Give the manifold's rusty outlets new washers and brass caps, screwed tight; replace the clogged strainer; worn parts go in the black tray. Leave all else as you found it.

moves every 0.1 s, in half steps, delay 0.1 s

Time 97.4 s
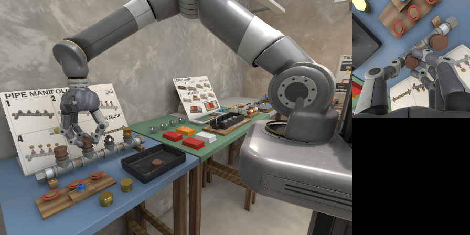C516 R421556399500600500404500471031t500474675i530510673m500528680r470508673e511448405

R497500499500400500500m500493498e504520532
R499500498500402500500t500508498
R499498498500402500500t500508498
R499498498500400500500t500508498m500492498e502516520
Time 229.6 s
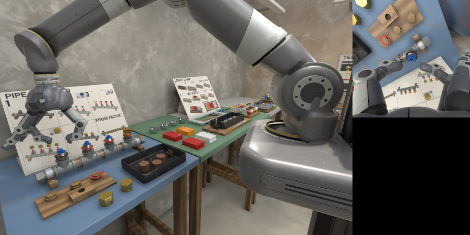C516 R407552384500600500402500482039t500468658i530621660m500530660r470623659e499447378

hold
hold
hold
R500518500e496508509
R500534500
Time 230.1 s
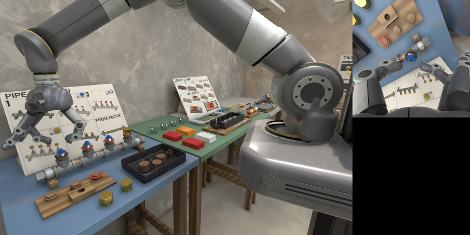C516 R407553384500600500402500482039t500468658i530621660m500530660r470623659e498448379

R500540500
R497534499
R499528498
R500522500
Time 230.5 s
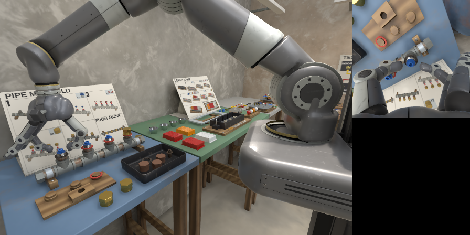C516 R406561384500600500402500482039t500468658i530621660m500530660r470623659e496451380

R501512502
hold
hold
Rt500505500i500504497m500496500r500502498
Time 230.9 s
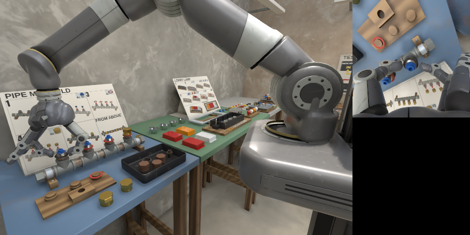C516 R407563384500600500402500482039t500468658i530621660m500530660r470623659e496452380

Rm500495500
Rt500505500m500495500
Rt500503500m500495500
Rt500498500m500495500
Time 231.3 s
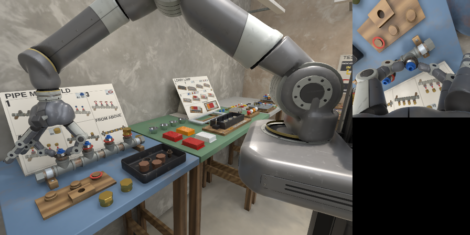C516 R407563384500600500402500482031t500472658i530624657m500526660r470622659e496452380

Rt500499499i500499501m500498499r500502498
Ri500496504r500499500
R500498500t500503499i500494505m500498499r500498502
R500496500i500496504r500498501
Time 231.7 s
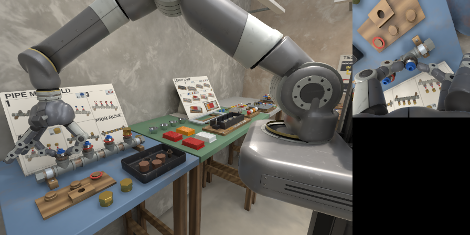C516 R407563384500600500402500482030t500471657i530621660m500524660r470619662e496451380

R500492500i500497502
R500490500r500501499
R500484500
R500478500i500496503r500504497
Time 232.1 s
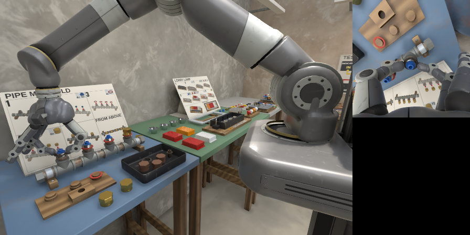C516 R406561384500600500402500482030t500472658i530618663m500524660r470615665e496451380

R500476500
R500478500
R500488500
R500496500
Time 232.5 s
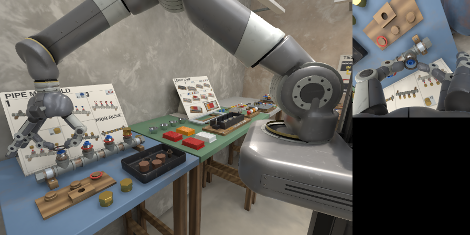C516 R406556384500600500402500482030t500472658i530614666m500524660r470618663e498449379

hold
hold
R511488503500488500500
R524478509500476500500
R548476519500472500500
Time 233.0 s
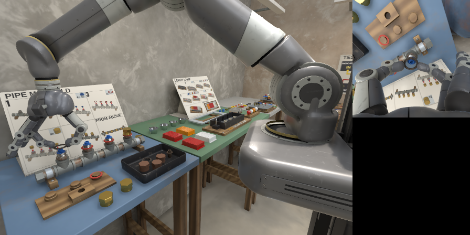C516 R409554385500600500404500474030t500472658i530614666m500524660r470618663e500447380

R571484528500470500500
R590490534500468500500
R601496537499470498500
R603502540499472498500
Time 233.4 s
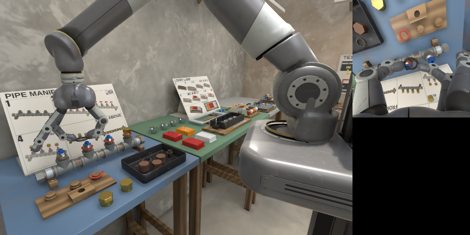C516 R424552391499600500411499454030t500472658i530614666m500524660r470618663e510438383

R603508540499474498500
R602516538499480498500
R601524539501486497500
R597534537501492497500
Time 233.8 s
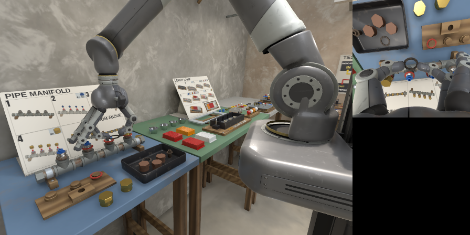C516 R450555400499600500422499438029t500472658i530614666m500524660r470618663e528427386

R593544534
R579558529
R558566522
R533562513
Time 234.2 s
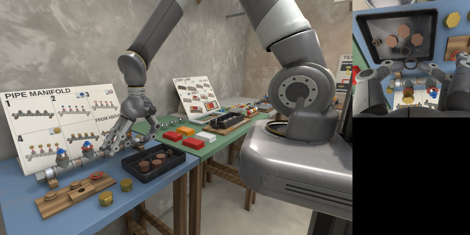C516 R466565406500600500422500437029t500472658i530614666m500524660r470618663e533425388

R513550506
R505540502
R502532499t500501500
R500518500m500499500
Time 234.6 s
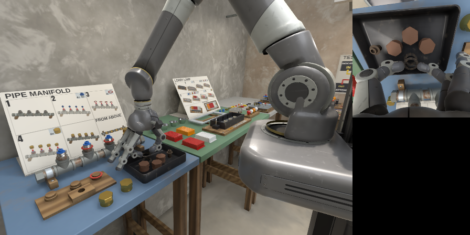C516 R469576408500600500422500437029t500472658i530614666m500524660r470618663e528429392

Rt500499500m500501500
Rt500498500m500503500
Rt500496500m500504500
Rt500497500i500504497m500504500r500503498
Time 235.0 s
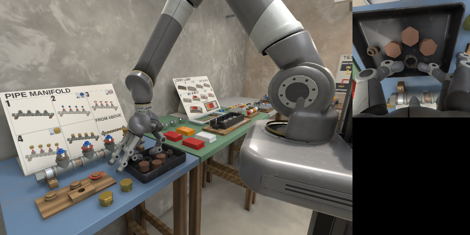C516 R469578408500600500422500437032t500471658i530614666m500526660r470618663e527430393

Ri500508494r500504496
Ri500509493r500505495
Ri500507494
Rr500505496
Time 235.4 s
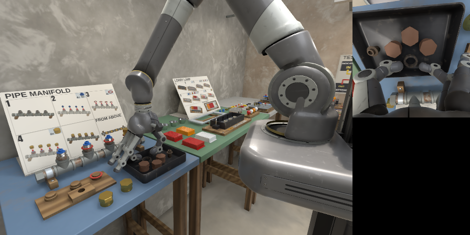C516 R469578408500600500422500437037t500468658i530623659m500529660r470618662e527430393

Ri500502498
Ri500504496
Rr500504496
R500496500
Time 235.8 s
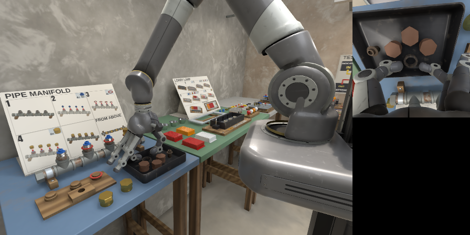C516 R469578408500600500422500437038t500468658i530622660m500529660r470622659e527430393

R500480500t500501500r500503497
R496466498500498500500r500505496
R484464488500484500500
R467470475500470500500t500499500m500501500r500503497
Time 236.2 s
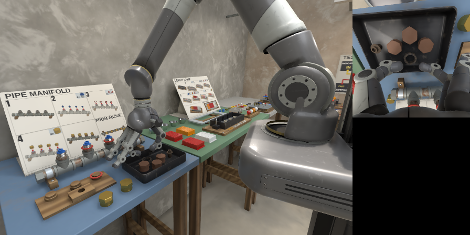C516 R468573407500600500424500435037t500469658i530622660m500529660r470623658e529428392

R443476456500466500500
R424480440500466500500
R413486432500468500500
R409492430500468500500
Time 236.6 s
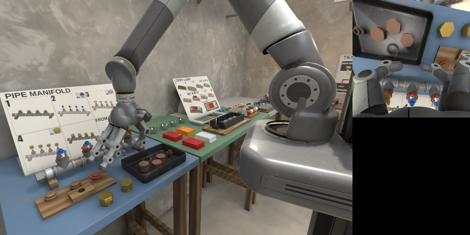C516 R452567395500600500445500416039t500468658i530622660m500530661r470625657e524430389

R415498436500468500500
R424502440500468500500
R445510455498468501500
R465514474499472503500
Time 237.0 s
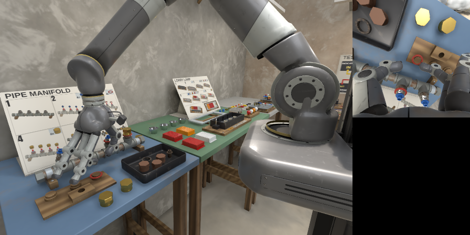C516 R436568382501600500468500405039t500468658i530622660m500530661r470625657e513437387

R484510488499482503500
hold
R500500500500500500500
hold
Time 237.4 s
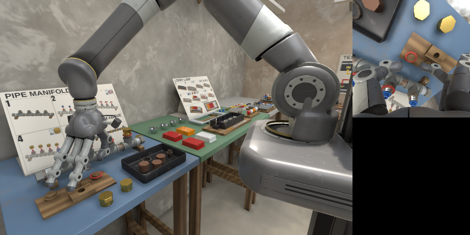C516 R434569380500600500475500403039t500468658i530622660m500530661r470625657e511439388

hold
R502516499
R500530500
R500536500
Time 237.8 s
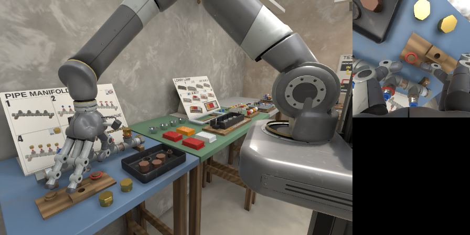C516 R434571380500600500475500403039t500468658i530622660m500530661r470625657e510439388

R499532498
R501526497
R500520500
R501512502
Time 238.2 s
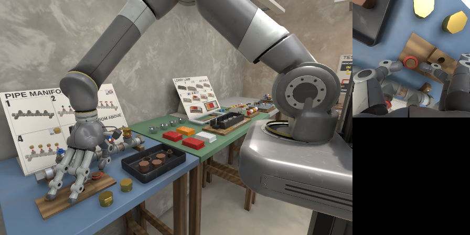C516 R434578380500600500475500403039t500468658i530622660m500530661r470625657e506443389

hold
hold
Rt500505500i500503497m500495499
Rt500506500
Rm500495500
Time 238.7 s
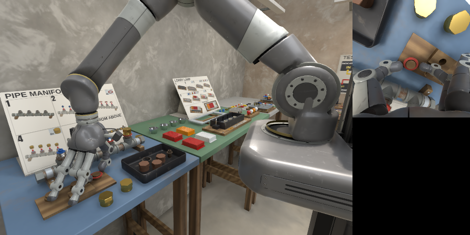C516 R434579380500600500475500403038t500468658i530622660m500529660r470625657e506443389

Rm500495500
Rt500498500m500499500
Rt500499499i500501499m500498499r500496504
Rt500501499i500499500m500497499r500493506
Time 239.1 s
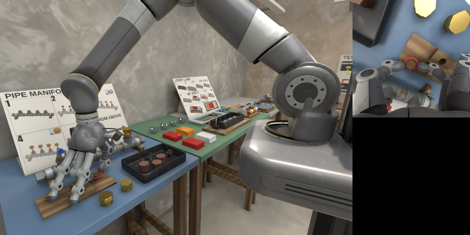C516 R434579380500600500475500403030t500472658i530621660m500525661r470625657e506443389

R500498500i500499501m500497499r500493506
R500496500r500496503
R500494500i500501499r500496503
R500490500r500496503
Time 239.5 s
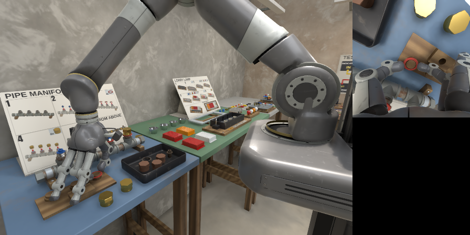C516 R434578380500600500475500403030t500471658i530618663m500524660r470618662e506443389

R500484500r500496503
R500480500i500498501r500497502
R500486500i500497502
hold
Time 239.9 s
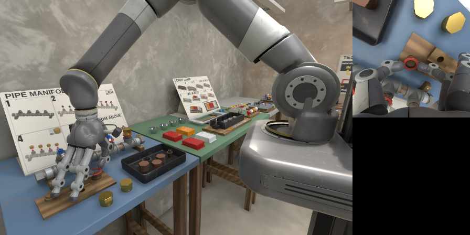C516 R434575380500600500475500403030t500471658i530617664m500524660r470614666e508441388

Ri500497502
hold
R500496500500502500500
R500484500500508500500
R496466500500518500500
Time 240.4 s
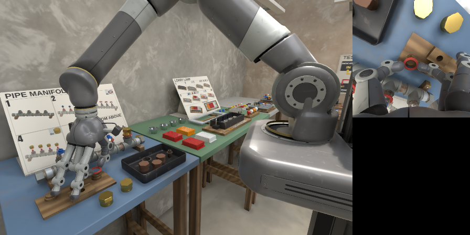C516 R434575380500600500474500403030t500471658i530613666m500524660r470613666e508441388

R480444502500536500500
R462430506500554500500
R436430509500570500500
R415440512500578500500
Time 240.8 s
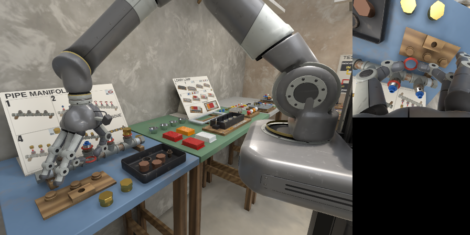C516 R427561381500600500444500417030t500471658i530613666m500524660r470613666e509438383

R408462513499580498500
R417484512500578500500
R443506509500568500500
R471516505501554502500t500502499
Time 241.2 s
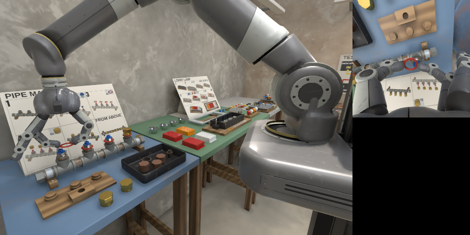C516 R409554384500600500407500464029t500472658i530613666m500524660r470613666e499448379

R489514501501530502500
hold
hold
R501500502
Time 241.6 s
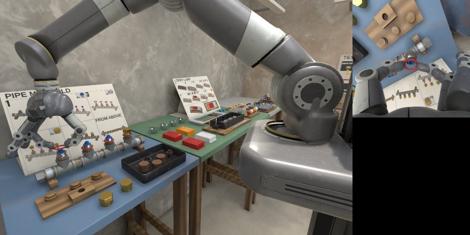C516 R407556384500600500402500482029t500472658i530613666m500524660r470613666e497449378

hold
hold
R499510498
R501520497
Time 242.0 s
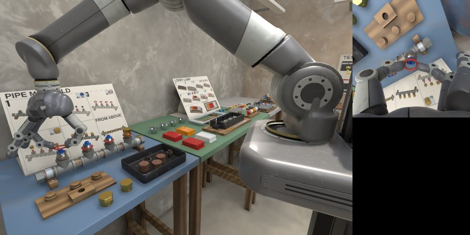C516 R407557384500600500402500482029t500472658i530613666m500524660r470613666e498449378

R501522497
R500518500
R500512500
hold
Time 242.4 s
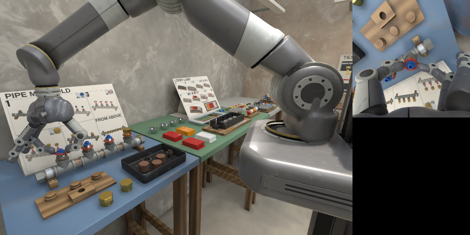C516 R407561384500600500402500482029t500472658i530613666m500524660r470613666e496450378

hold
hold
R500506500
R500512500
R500510500t500501500m500499500
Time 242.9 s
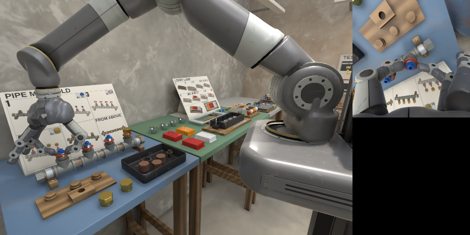C516 R407562384500600500402500482029t500472658i530613666m500524660r470613666e496451379

Rt500499500m500501500
Rt500498500m500502500
Rt500496500m500504500
Ri500504497m500505500r500504497
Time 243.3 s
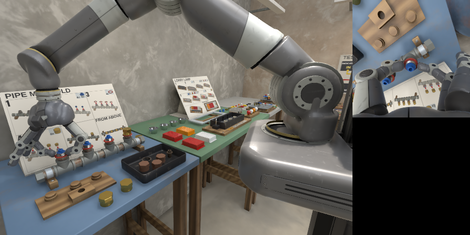C516 R407563383500600500402500482031t500471658i530613666m500525660r470613666e496451379

Ri500508494r500508494
Ri500509493m500503500r500509493
Ri500507494r500507494
Ri500505496r500504496
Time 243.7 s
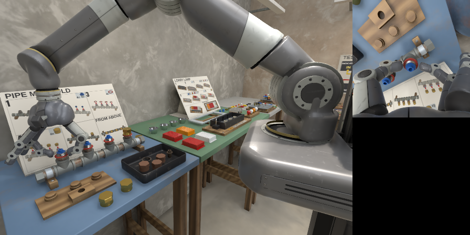C516 R407563383500600500402500482039t500468658i530622659m500530660r470622659e496451379

Rr500503498
hold
hold
R500478500
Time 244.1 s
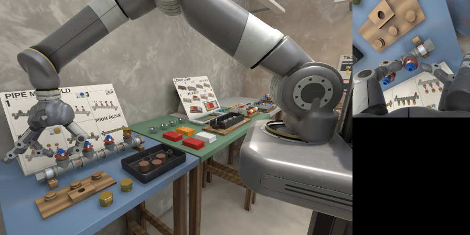C516 R407563383500600500402500482039t500468658i530625657m500530660r470625657e496451379

R500458500
R502452499
R503460501
R500474500
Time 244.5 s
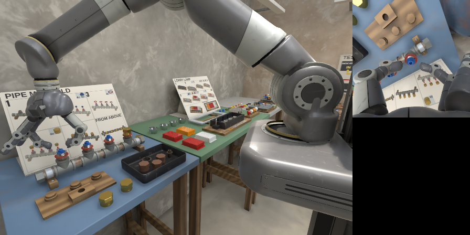C516 R407554383500600500402500482039t500468658i530625657m500530660r470625657e498448378

hold
hold
hold
hold
